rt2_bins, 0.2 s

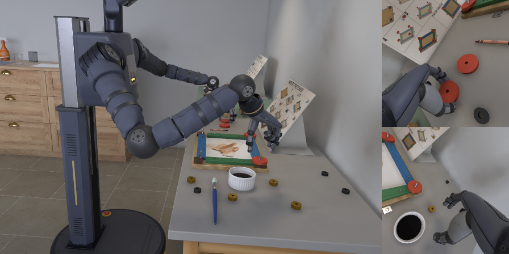R 600 -301 154, 1 0 -100, 86 50 1, 68, tips 15 5 124, 24 89 125, 7 88 125, -10 40 66, -21 39 59. L 534 458 14, 1 0 -100, -86 50 0, 52, tips 15 -12 124, 24 -79 125, 6 -80 125, -10 -41 65, -21 -39 58. Base. Camera 420 -1220 501, -5 95 -31, 100 6 4

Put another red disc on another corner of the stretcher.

0 128 128 128 128 128 128 74 128 128 128 128 128 128 128 128 128 128 128 128 128 128 128 125 122 134 128 128 127 159 128 125 128 128 130 128 128 130 127 128 128 127 128 128 127 128 128 128
